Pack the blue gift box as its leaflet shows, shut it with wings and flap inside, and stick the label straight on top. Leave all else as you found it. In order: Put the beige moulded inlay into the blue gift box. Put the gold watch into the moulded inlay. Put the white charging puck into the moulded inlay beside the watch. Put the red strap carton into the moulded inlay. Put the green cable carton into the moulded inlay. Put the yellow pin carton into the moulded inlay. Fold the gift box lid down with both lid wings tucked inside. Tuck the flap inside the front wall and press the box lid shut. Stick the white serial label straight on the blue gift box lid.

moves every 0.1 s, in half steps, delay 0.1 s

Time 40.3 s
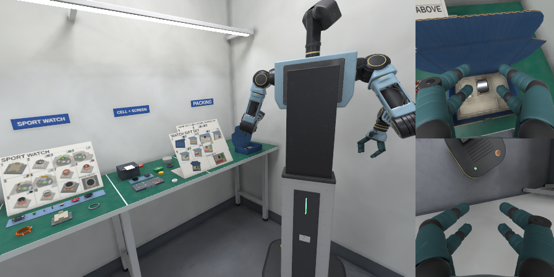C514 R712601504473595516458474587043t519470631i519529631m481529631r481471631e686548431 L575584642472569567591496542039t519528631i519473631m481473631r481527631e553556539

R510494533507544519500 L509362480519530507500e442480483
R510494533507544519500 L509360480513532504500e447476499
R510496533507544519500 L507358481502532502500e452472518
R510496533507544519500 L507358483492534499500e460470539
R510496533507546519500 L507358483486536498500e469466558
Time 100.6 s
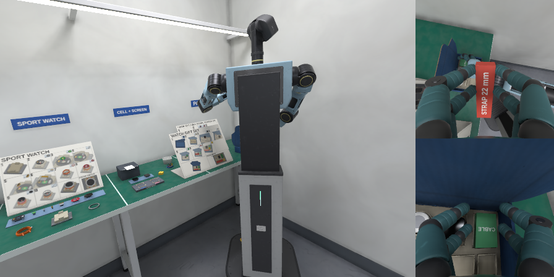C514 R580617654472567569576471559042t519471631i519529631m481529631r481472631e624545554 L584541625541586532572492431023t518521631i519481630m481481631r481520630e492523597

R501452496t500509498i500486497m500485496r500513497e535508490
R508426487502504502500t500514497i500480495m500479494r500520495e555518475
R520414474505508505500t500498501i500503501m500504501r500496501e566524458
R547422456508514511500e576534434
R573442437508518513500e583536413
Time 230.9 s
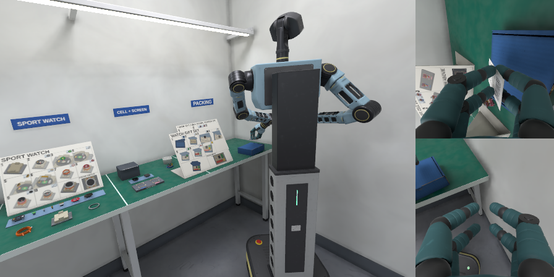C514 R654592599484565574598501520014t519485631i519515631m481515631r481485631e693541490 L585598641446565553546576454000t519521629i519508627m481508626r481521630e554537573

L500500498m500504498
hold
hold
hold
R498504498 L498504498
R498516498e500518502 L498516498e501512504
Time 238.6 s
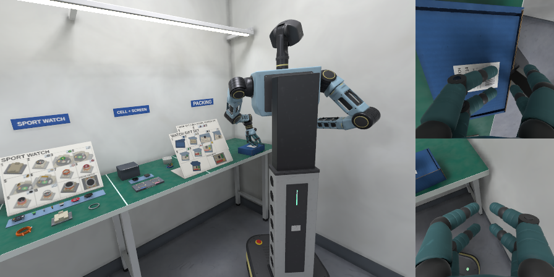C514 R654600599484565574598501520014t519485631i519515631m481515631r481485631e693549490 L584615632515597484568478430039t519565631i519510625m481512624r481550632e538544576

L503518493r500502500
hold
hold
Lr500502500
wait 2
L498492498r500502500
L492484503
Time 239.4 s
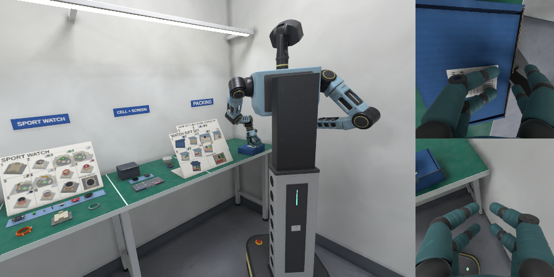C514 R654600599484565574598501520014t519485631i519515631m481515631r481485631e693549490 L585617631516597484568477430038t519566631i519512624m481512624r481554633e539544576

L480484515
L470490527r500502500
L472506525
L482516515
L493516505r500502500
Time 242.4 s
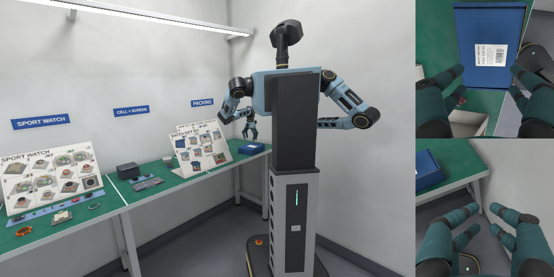C514 R654600599484565574598501520014t519485631i519515631m481515631r481485631e693549490 L578593629490599511569515429063t519541631i519462631m481462631r481542631e525544574

L505444467518498521500t500497500r500495500
L503468481i500503500m500503500
Lt500493499i500510499m500510499r500490499
Lt500499500i500499500m500499500r500498500
L498498498500500500500i500497500m500497500
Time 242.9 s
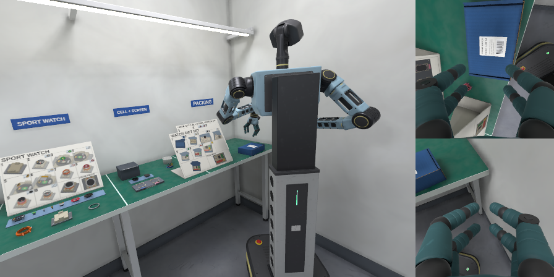C514 R654600599484565574598501520014t519485631i519515631m481515631r481485631e693549490 L578588627483597517568524431052t519536630i519467631m481467631r481536631e524543575

hold
hold
Lm500499500
hold
hold
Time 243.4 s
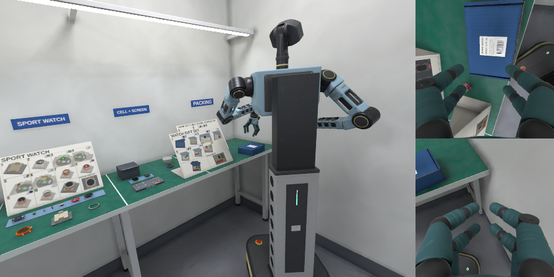C514 R654600599484565574598501520014t519485631i519515631m481515631r481485631e693549490 L578587627483597517568524431059t519538631i519462631m481462631r481538631e524543574

hold
hold
hold
hold
hold
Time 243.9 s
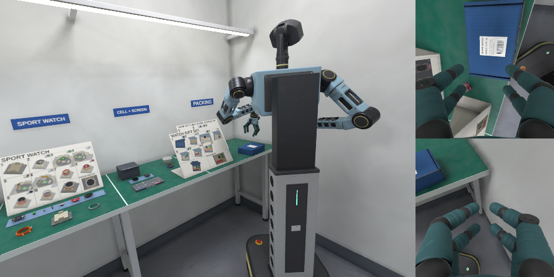C514 R654600599484565574598501520014t519485631i519515631m481515631r481485631e693549490 L578587627483597517568524431060t519538631i519462631m481462631r481538631e524543575

done
